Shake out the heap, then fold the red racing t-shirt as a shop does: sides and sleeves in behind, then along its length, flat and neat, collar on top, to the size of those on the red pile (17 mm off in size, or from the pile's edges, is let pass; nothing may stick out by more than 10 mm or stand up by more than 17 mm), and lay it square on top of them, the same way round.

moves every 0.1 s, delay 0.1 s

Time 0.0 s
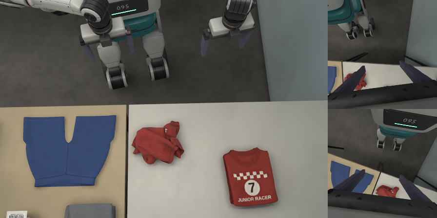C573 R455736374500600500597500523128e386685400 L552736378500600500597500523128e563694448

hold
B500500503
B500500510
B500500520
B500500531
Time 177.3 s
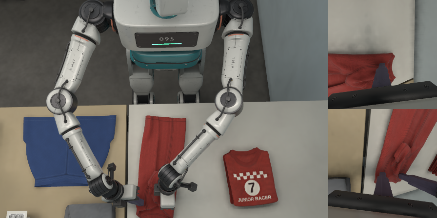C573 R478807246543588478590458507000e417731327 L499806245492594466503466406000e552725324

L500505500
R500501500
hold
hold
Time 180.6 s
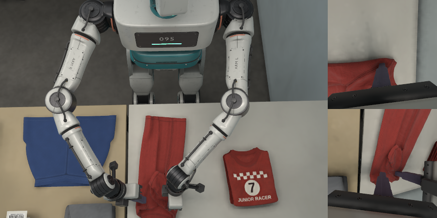C573 R482798250543589483590458505000e418726326 L506809244492594466503466406000e558725323

R513498507
R509499505
hold
R501500500
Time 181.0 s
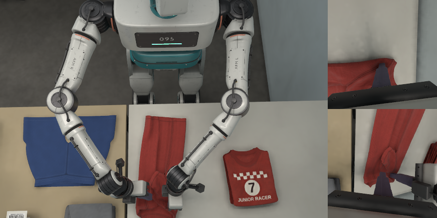C573 R487798252542589484591458506000e419725325 L506809244492594466503466406000e558725323

hold
hold
R502503502
R504505503 L500501500
R505508504
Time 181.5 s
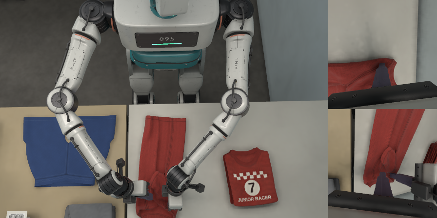C573 R487799252542589484591458506000e419725325 L506809244492594466503466406000e558725323

R506510505 L500501500
R505512505
R502512504
R500510502
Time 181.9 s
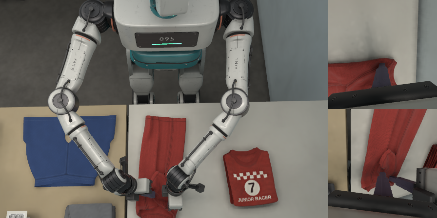C573 R489803254542589484591458506000e419728326 L506809244492593466503466406000e558725323

R499507500
R499504500
R497501500
R494500500
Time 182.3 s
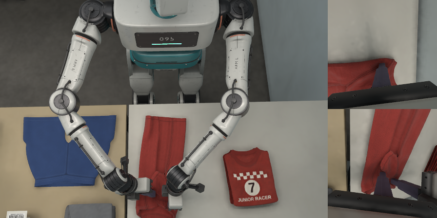C573 R489806255542589484591458506000e419729326 L506809244492594466503466406000e558725323

R493500500
R492501500
R491501500
R491500500
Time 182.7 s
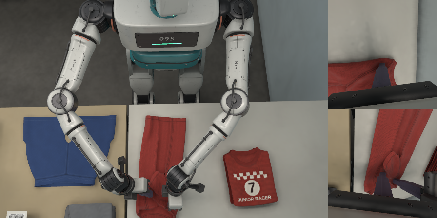C573 R485806255542589484591458506000e416729327 L506809244492594466503466406000e558725323

R493500499
R495500499
R496501500e497496501
hold
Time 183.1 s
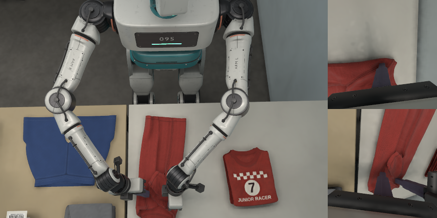C573 R483806255542589484591458506000e415729327 L506809244492594466503466406000e558725323

hold
hold
R500497500
R500495501
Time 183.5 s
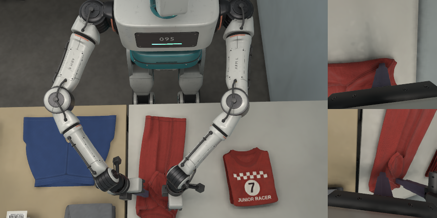C573 R482806255542589484591458506000e415728327 L506809244492594466503466406000e558725323

R500493502
R500493503
R503495506
R506497509
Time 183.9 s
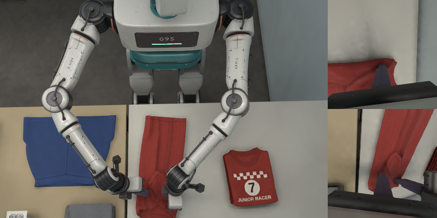C573 R483803256542589484591458506000e413726328 L506809244492594466503466406000e558725323

R509498508
R509500506
R509506504
R508511503 L500501500
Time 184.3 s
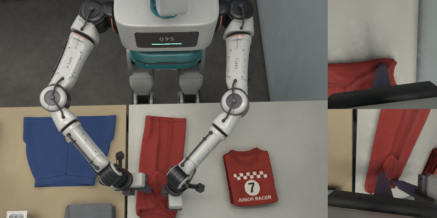C573 R486803259542589484591458506000e413726328 L506809244492594466503466406000e558725323

R504511502
R500508501
R499505500
R500503499
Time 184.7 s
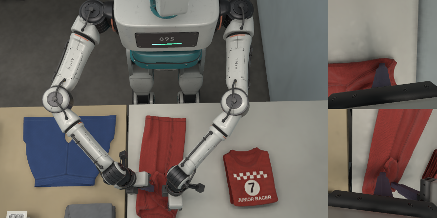C573 R488807260542589484591458506000e414728328 L506809244492593465503466406000e558725323

hold
R500501500
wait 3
R499500500
R497500500
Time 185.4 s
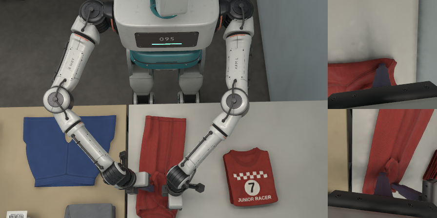C573 R488807260542589484591458506000e414729328 L506809244492593465503466406000e558725323

R495500499
R494501499
R492501499
R491500500
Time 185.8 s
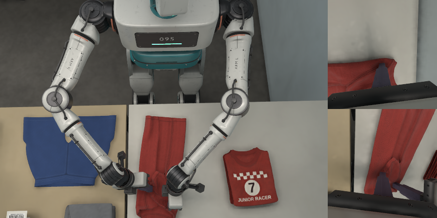C573 R485808259542589484591458506000e412729328 L506809244492593465503466406000e558725323

R492500500
R494500500
R495500499
R496500500
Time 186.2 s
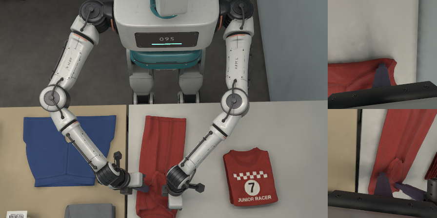C573 R482807259542589484591458506000e411729329 L506809244492593465503466406000e558725323

R498501500
hold
hold
hold
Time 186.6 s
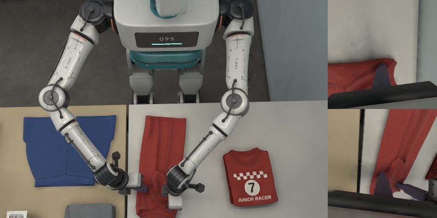C573 R481808259542589484591458506000e410729329 L506809244492593465503466406000e558725323

R500496500
R500492499
R500491497
R500491495
